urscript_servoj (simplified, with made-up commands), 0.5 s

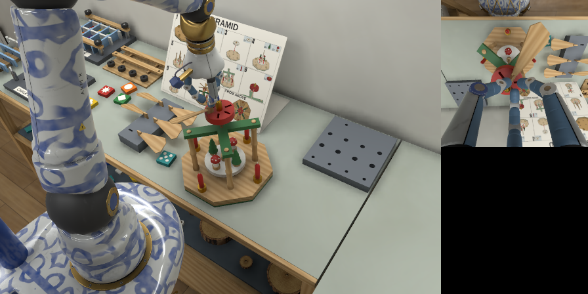R joints -30 13 -25 114 10 51 -60, 457 60 274, 5 4 -100, 50 86 6, 12, tips 0 -15 147, 12 7 146, -12 7 146. Torso joints 566. Base. Camera -89 -444 879, 52 46 -72, 60 -80 -8
servoj([-0.5173, 0.2287, -0.4377, 1.9976, 0.1689, 0.8892, -1.0535])
rq_move(233)
set_thumb([0.000, -0.015, 0.147])
set_index([0.012, 0.007, 0.146])
set_middle([-0.012, 0.007, 0.146])
set_torso([0.566])
set_base([0.000, 0.000, 0.0000])

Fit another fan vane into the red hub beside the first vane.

servoj([-0.6083, 0.2270, -0.4916, 1.9525, 0.1629, 0.9450, -0.9295])
rq_move(192)
set_thumb([0.000, -0.026, 0.147])
set_index([0.022, 0.013, 0.147])
set_middle([-0.022, 0.013, 0.147])
